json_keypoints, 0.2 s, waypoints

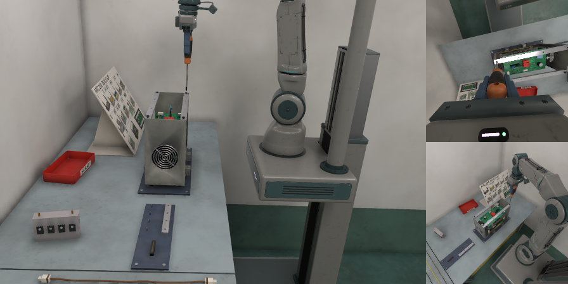R 410 -184 416, 0 0 -100, 12 99 0, 31. Base. Camera 388 1250 639, -6 -92 -38, -100 4 6
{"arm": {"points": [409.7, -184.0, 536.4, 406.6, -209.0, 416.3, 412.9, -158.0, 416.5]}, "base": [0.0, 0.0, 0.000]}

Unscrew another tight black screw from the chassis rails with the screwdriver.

{"arm": {"points": [409.7, -184.0, 534.3, 407.3, -204.2, 414.2, 412.3, -162.8, 414.4]}}
